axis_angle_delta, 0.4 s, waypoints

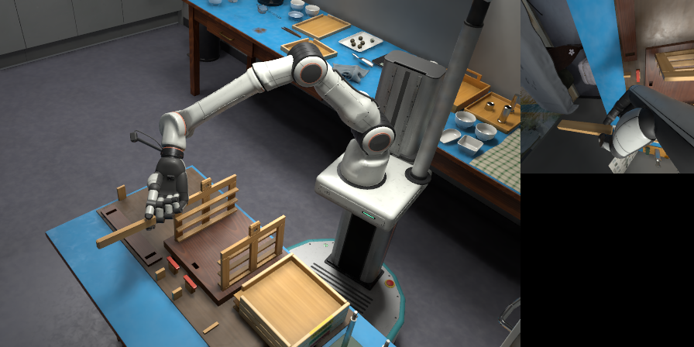R 764 -282 284, 84 54 5, 3 5 -100, 7, tips 19 48 176, 22 88 177, 9 64 89, -15 61 80, -31 59 72. Base. Camera 1356 468 1255, -63 -43 -65, -62 78 7

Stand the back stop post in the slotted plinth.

position: -1.4 1.3 1.3; rotation: 0.70 0.47 -0.54 24.8; gripper: 0.0; thumb: 0.1 1.3 -0.4; index: 0.2 -1.3 -0.4; middle: 0.0 0.0 0.0; ring: 0.0 0.0 0.0; little: 0.1 -0.1 0.1
